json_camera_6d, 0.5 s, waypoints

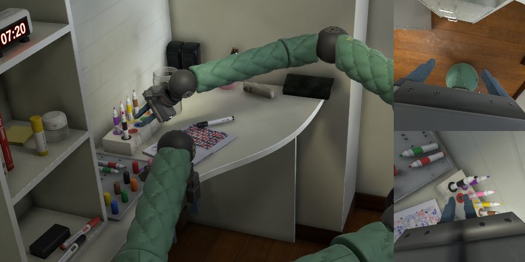R -182 -35 1956, -67 52 52, -51 -84 18, 21. L -32 223 1463, 7 87 48, 44 -46 77, 110. Base. Camera 1768, -7 -87 -49
{"right": {"position": [-0.182, -0.035, 1.956], "rotation": [-0.533, 0.146, -0.833, -0.512, -0.840, 0.181], "gripper": 0.021}, "left": {"position": [-0.032, 0.223, 1.463], "rotation": [-0.893, -0.163, 0.420, 0.445, -0.461, 0.768], "gripper": 0.110}, "base": [0.000, 0.000, 0.000]}

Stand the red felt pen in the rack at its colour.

{"right": {"position": [-0.205, 0.008, 1.910], "rotation": [0.028, 0.728, -0.685, -0.786, -0.407, -0.466], "gripper": 0.021}, "left": {"position": [-0.032, 0.222, 1.463], "rotation": [-0.893, -0.164, 0.419, 0.445, -0.461, 0.768], "gripper": 0.110}, "base": [0.000, 0.000, 0.000]}
